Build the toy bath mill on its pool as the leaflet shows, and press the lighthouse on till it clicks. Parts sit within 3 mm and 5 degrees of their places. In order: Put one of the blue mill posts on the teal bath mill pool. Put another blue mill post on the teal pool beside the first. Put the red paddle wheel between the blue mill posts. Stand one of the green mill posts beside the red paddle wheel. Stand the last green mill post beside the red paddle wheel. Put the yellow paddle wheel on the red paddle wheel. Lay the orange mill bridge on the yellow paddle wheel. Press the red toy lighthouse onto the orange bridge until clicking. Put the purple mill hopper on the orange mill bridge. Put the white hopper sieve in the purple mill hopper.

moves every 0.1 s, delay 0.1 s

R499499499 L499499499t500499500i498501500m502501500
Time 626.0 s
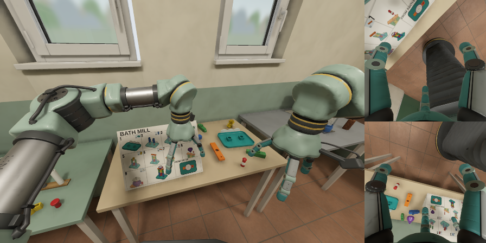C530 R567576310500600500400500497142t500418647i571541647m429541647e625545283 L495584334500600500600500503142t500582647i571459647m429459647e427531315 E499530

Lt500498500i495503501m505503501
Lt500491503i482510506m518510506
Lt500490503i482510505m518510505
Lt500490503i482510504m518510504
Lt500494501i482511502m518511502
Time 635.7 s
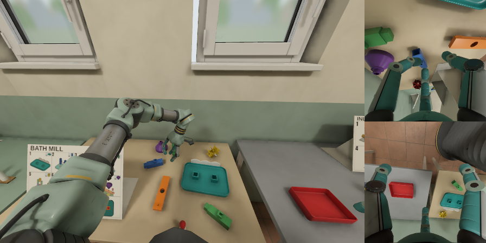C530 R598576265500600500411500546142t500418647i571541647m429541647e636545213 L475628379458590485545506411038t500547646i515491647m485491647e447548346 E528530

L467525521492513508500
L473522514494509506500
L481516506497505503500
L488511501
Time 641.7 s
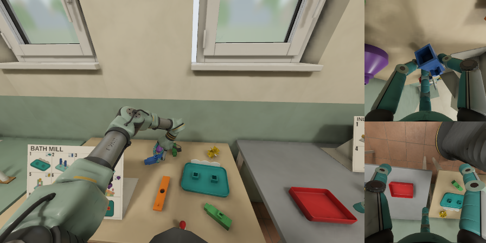C530 R598576265500600500411500546142t500418647i571541647m429541647e637545213 L459637383445582485539510408017t500537646i506497646m495497646e446557347 E528530

L528487483525471509500
L530488483527470509500
L530490482528470508500
L531489482529470508500
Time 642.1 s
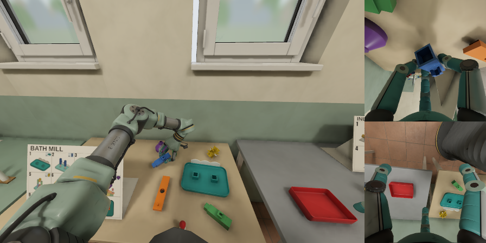C530 R598576265500600500411500546142t500418647i571541647m429541647e636545213 L469632378440580491565541435017t500537646i506497646m495497646e450554347 E528530

L531489482530470507500
L531489482530470506500
L531490482531471506500
L530490482531471505500
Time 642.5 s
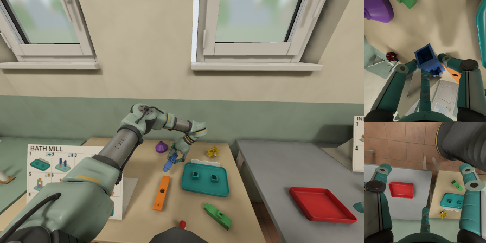C530 R598576265500600500411500546142t500418647i571541647m429541647e636545213 L482628371435576497576564489017t500537646i506497646m495497646e461554346 E528530

L530490482532471505500
L530489482532472504500
L530489482532472503500
L530489482533473503500e537497490
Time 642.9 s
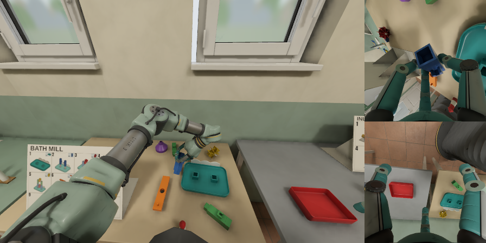C530 R598576265500600500411500546142t500418647i571541647m429541647e636545213 L492625366431572503568564536017t500537646i506497646m495497646e469554345 E528530

L530490482534473502500e540496488
L530490482534474502500e541493485
L530490483534474501500e539497484
L529490483534476500500e539497483
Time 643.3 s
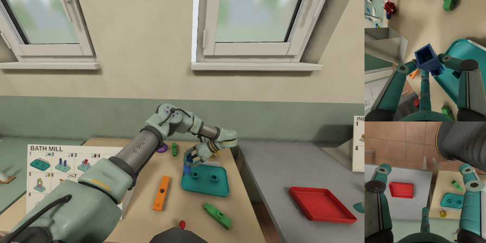C530 R598576265500600500411500546142t500418647i571541647m429541647e636545213 L505621359426567509543536583017t500537646i506497646m495497646e485551340 E528530

L525494485531478500500e534500483
L521499487526482500500e529504484
L514504491518487499500e522509489
L508508494511492499500
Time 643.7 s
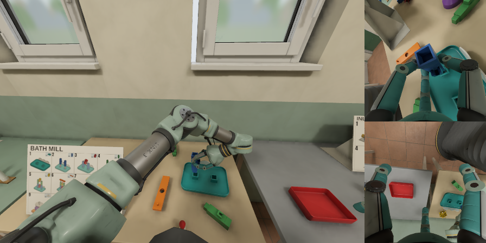C530 R598576265500600500411500546142t500418647i571541647m429541647e636545213 L513620354423563513521505598017t500537646i506497646m495497646e496552335 E528530

L503508497
L500507499502499500500
hold
L498501499
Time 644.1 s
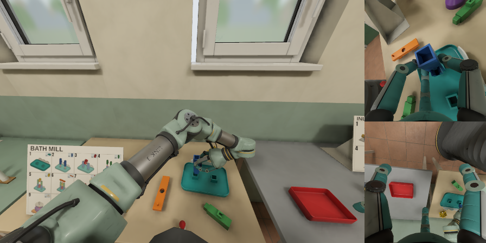C530 R598576265500600500411500546142t500418647i571541647m429541647e636545213 L514623354423562514518500598017t500537646i506497646m495497646e497554334 E528530

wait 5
L498499500
hold
hold
L498500499500500501500
L498502499500500502500
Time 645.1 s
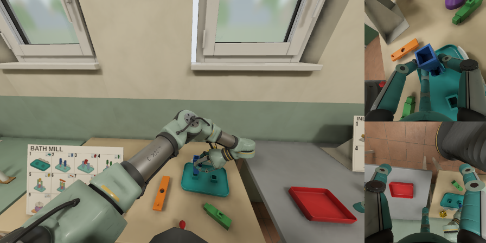C530 R598576265500600500411500546142t500418647i571541647m429541647e636545213 L514623354423562514518500598017t500537646i506497646m495497646e497554334 E528530

L498503499500499503500
L499504499500499504500
L499505499499500504500
L499506499499500503500
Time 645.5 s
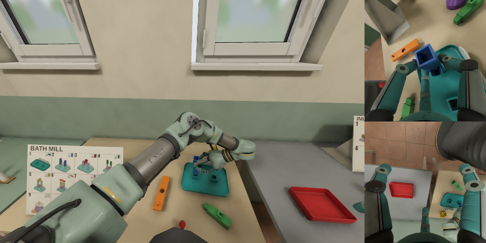C530 R598576265500600500411500546142t500418647i571541647m429541647e636545213 L514625354421559513517501599017t500537646i506497646m495497646e499556333 E528530

L498506499
L498505499
hold
L498501500
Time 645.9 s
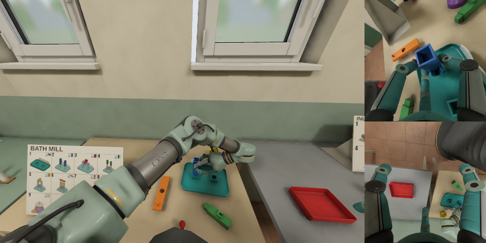C530 R598576265500600500411500546142t500418647i571541647m429541647e636545213 L514627353419557512517503599017t500537646i506497646m495497646e501559332 E528530

hold
hold
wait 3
L498500499
L498501499501500500500
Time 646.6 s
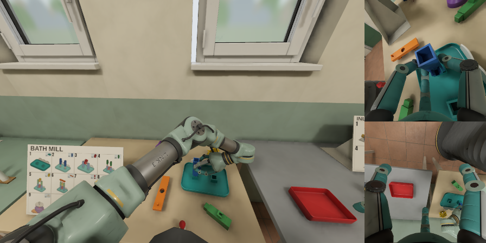C530 R598576265500600500411500546142t500418647i571541647m429541647e636545213 L514628354419557512517503599017t500537646i506497646m495497646e501559332 E528530

L499504499
L499505499
L499506499501500500500
L499506498
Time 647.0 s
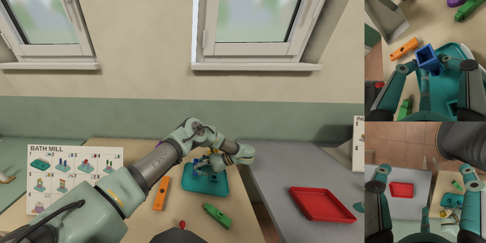C530 R598576265500600500411500546142t500418647i571541647m429541647e636545213 L514629353419557513517502599017t500537646i506497646m495497646e502561331 E528530

L499505498
L498503499501500500500
L498503499m524514481
hold
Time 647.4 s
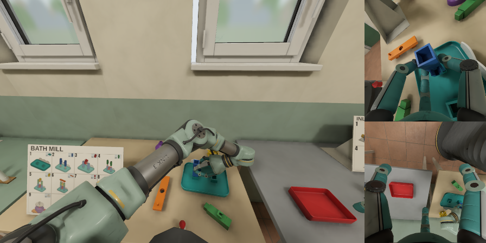C530 R598576265500600500411500546142t500418647i571541647m429541647e636545214 L514631353419557513517501599017t500537646i506497646m496497646e502562331 E528530

hold
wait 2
Lt500515500i505497500m494498500
Lt500516500
Lt500517500i505496500
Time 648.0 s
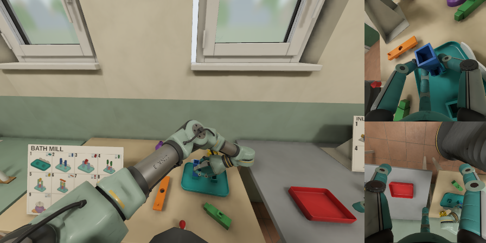C530 R598576265500600500411500546142t500418647i571541647m429541647e636545214 L514631354419557514517500599018t500538646i507497646m496497646e502562331 E528530

Li506495502m494496501
Lt500498500i505497501m493496501
Lt500494500
Lt500493500
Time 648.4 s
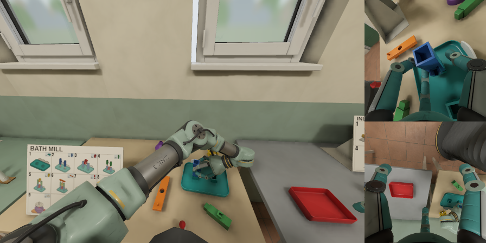C530 R598576265500600500411500546142t500418647i571541647m429541647e636545213 L514632353419557514517501599039t500554646i513492647m489493646e502562331 E528530

hold
hold
hold
Rt500501499i496498500m504498500
Rt500509503i482490506m518490506
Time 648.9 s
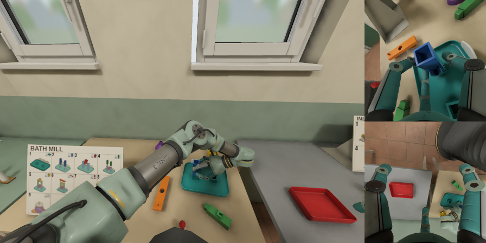C530 R598576265500600500411500547142t500418647i571541647m429541647e636545213 L514632353419557514517501599038t500547646i515492647m485491646e502562331 E528530

Rt500510503i482490505m518490505
Rt500511503i482490504m518490504
Ri482489502m518489502
Rt500505501i482489501m518489501
